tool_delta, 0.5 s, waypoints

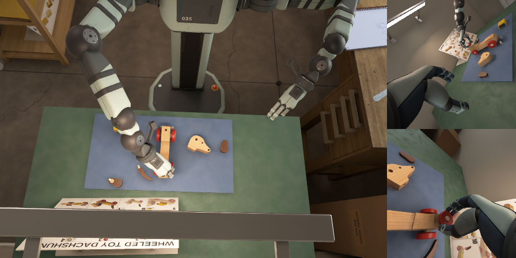R -46 958 181, -1 100 0, 79 1 -62, 31, tips 12 17 104, 20 59 105, 5 61 105, -8 36 47. L 343 878 372, -23 94 -26, 61 35 72, 62, tips 13 -2 105, 20 -77 105, 5 -76 105, -8 -34 55. Base. Camera 1065, 6 95 32, 100 -6 0

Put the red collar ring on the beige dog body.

R500500514500500500485t501514497i499494499m500492498r500500500 L500500500500500500501t500500500i500500500m500500500r500500499 B500500500
